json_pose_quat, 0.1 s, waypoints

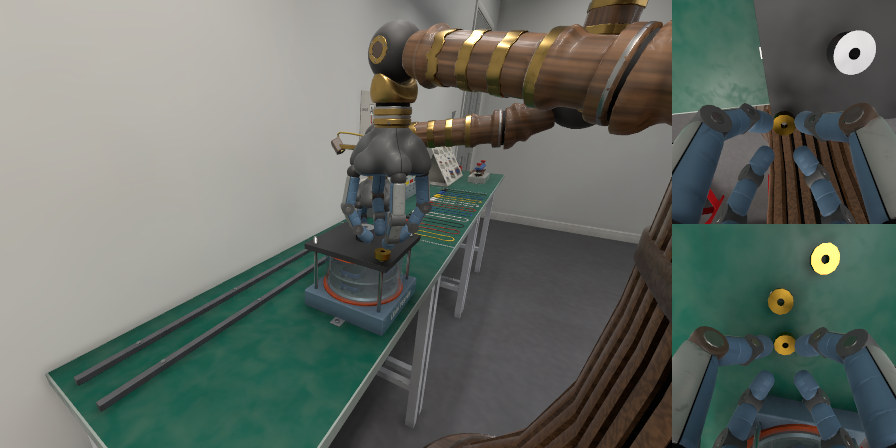R 505 -196 863, 0 0 -100, -87 50 0, 39, tips 0 -29 178, 29 0 179, 0 30 179, -30 0 179. L 356 79 1007, 0 0 -100, 63 -78 0, 39, tips 0 29 179, 29 0 179, 0 -29 179, -29 0 178. Camera 155 545 1205, 51 -79 -34, -84 -55 1
{"right": {"position": [0.505, -0.196, 0.863], "rotation": [0.000, 0.502, -0.865, -0.002], "gripper": 0.039, "thumb": [0.000, -0.029, 0.178], "index": [0.029, 0.000, 0.179], "middle": [0.000, 0.030, 0.179], "ring": [-0.030, 0.000, 0.179]}, "left": {"position": [0.356, 0.079, 1.007], "rotation": [0.002, -0.943, -0.333, 0.001], "gripper": 0.039, "thumb": [0.000, 0.029, 0.179], "index": [0.029, 0.000, 0.179], "middle": [0.000, -0.029, 0.179], "ring": [-0.029, 0.000, 0.178]}}

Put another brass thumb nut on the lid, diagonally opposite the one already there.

{"right": {"position": [0.505, -0.196, 0.852], "rotation": [-0.003, 0.501, -0.865, 0.000]}, "left": {"position": [0.357, 0.078, 1.007], "rotation": [-0.001, -0.944, -0.331, 0.001], "thumb": [0.000, 0.030, 0.178], "index": [0.028, 0.000, 0.178], "middle": [0.000, -0.028, 0.179], "ring": [-0.029, 0.000, 0.179]}}
